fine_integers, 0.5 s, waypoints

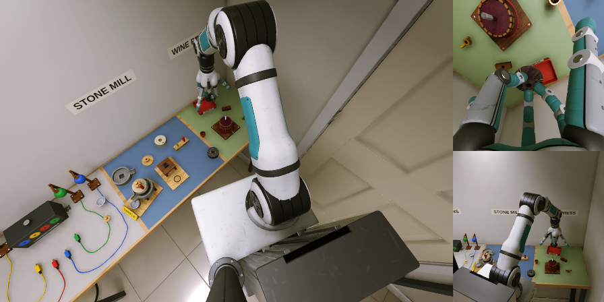R 659 -10 150, -1 0 -100, 94 35 -1, 16, tips 0 -17 146, 100 -33 140, 10 13 146, -9 13 146, -100 -33 140. Camera 3 163 850, 43 -17 -89, -37 -93 0
65899,-1015,15024,-17892,-25747,53,1636,0,-1677,14627,10040,-3274,13963,950,1316,14593,-891,1272,14584,-10038,-3278,13963

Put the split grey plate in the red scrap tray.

72734,1241,6111,-16480,-26769,8,157,0,-660,14033,10110,-3286,13937,539,605,14186,-457,582,14143,-10108,-3290,13937
